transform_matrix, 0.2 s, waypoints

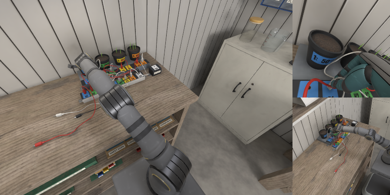R 716 75 75, 24 14 -96, 80 -59 11, 0, tips 14 29 105, 14 44 105, 5 37 55. Base. Head -30 49. Camera 3 119 570, 57 -34 -75, -51 -86 0
matrix: 0.552 0.799 0.238 0.716 0.795 -0.590 0.139 0.075 0.252 0.113 -0.961 0.075; gripper: 0.000; thumb: 0.014 0.029 0.105; index: 0.014 0.044 0.105; middle: 0.005 0.037 0.055
base: 0.000 0.000 0.000
head: -0.532 0.849

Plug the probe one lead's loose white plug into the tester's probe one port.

matrix: 0.556 0.799 0.228 0.717 0.796 -0.591 0.132 0.075 0.240 0.108 -0.965 0.068; thumb: 0.013 0.040 0.102; index: 0.015 0.035 0.103
